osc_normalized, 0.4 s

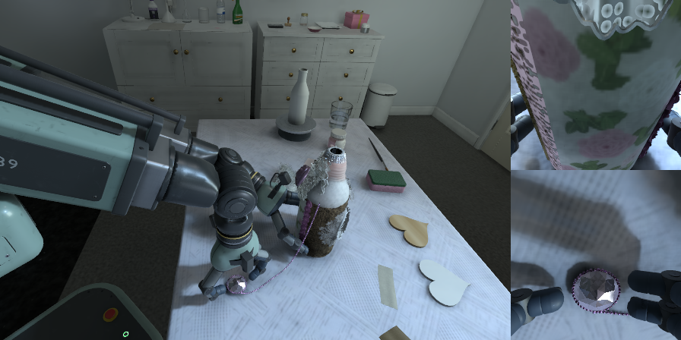R 362 -402 759, 2 0 -100, 97 -25 2, 47, tips 0 -33 129, 12 32 130, -12 32 130. L 556 -453 792, 19 -90 -40, -98 -21 0, 106, tips 0 62 146, 12 -61 147, -12 -61 147. Camera 137 -611 1274, 63 49 -60, 64 -77 4

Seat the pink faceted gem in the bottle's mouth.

[0.000, -0.005, -0.003, 0.000, 0.000, 0.000, 0.24, 0.000, 0.000, 0.000, 0.000, 0.000, 0.000, 0.000, 0.000, 0.000, 0.000, 0.000, 0.000, 0.000, 0.000, 0.000, -0.35, 0.000, -0.078, -0.004, 0.000, 0.074, 0.003, 0.000, 0.074, 0.003]
